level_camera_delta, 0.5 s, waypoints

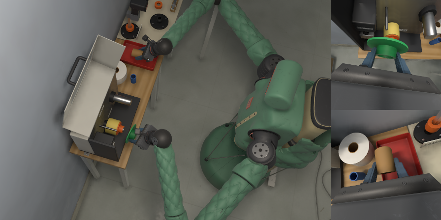R -41 1687 1018, -64 74 20, 30 0 95, 45. L -48 1593 507, -60 74 30, 44 0 90, 51. Base. Camera 1768, 6 93 37, 100 -6 0

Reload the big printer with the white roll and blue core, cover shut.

R486516545500498501495 L500499500500500500490 B500500500
